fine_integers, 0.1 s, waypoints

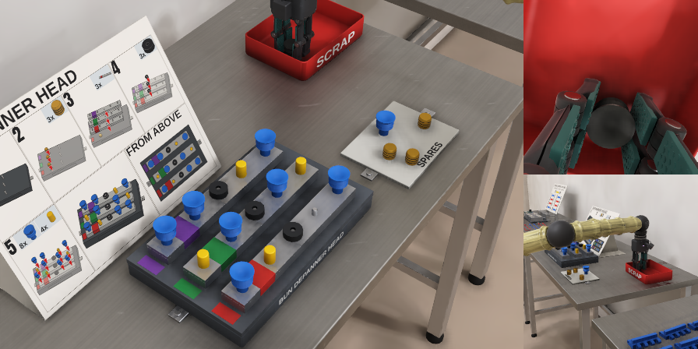R 803 -657 886, 0 0 -100, -97 25 0, 31. Base. Camera 343 642 1871, 27 -66 -70, -93 -38 0
80283,-65744,88598,19176,-24860,4,3148,0,0,0

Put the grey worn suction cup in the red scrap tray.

80270,-65787,88362,19173,-24869,24,4565,38,0,6
